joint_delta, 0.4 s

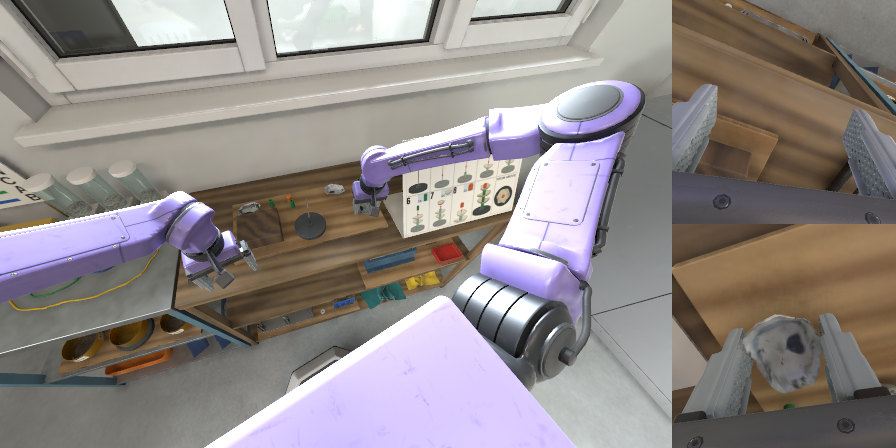R joints 141 55 17 114 -68 -59 77, 482 -347 61, 17 -5 -98, 32 95 0, 51. L joints 122 29 58 114 89 78 -130, 424 75 123, 0 0 -100, 0 100 0, 94. Torso joints 634. Camera 114 -36 621, 51 -29 -81, -48 -87 0

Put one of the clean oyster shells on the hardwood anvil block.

R547505538602515465416494 L500500500501500500500500
